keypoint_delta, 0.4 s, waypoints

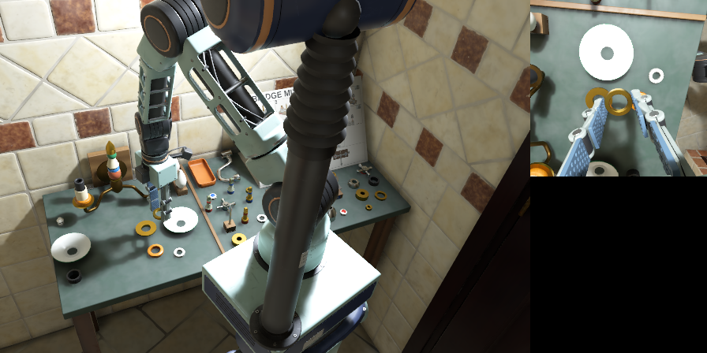R -198 934 882, 0 100 0, 70 -1 -71, 39. Base. Camera 1049, 6 67 74, 100 -9 0

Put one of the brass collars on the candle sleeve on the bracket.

R365442534492499487503500516 B500500500
